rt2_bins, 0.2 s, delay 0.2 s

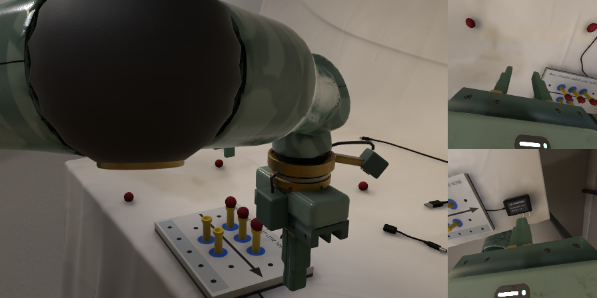R 510 -275 846, 1 0 -100, 13 -99 0, 0. L 576 173 847, 1 1 -100, 14 -99 -1, 42. Base. Camera 281 -691 1168, 31 89 -34, 95 -32 0

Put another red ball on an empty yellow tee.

0 128 128 128 128 128 128 255 137 164 126 128 128 128 158 128 128 128
